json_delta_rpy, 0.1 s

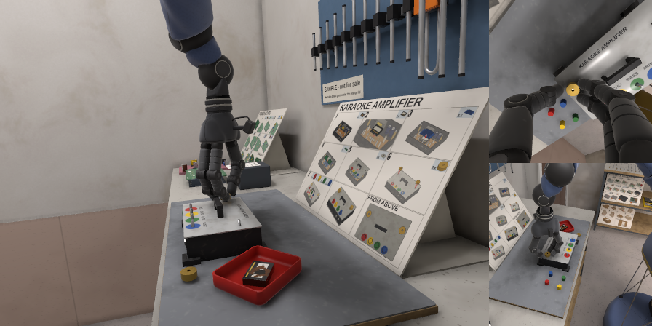R 683 14 85, 0 0 -100, -86 -50 1, 24, tips 0 -23 176, 15 22 178, -15 23 178. Base. Camera 419 -614 252, 45 88 -16, 88 -46 -7

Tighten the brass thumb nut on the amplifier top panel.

{"arm": {"rotation": {"roll": -0.2, "pitch": -0.2, "yaw": 10.9}}}
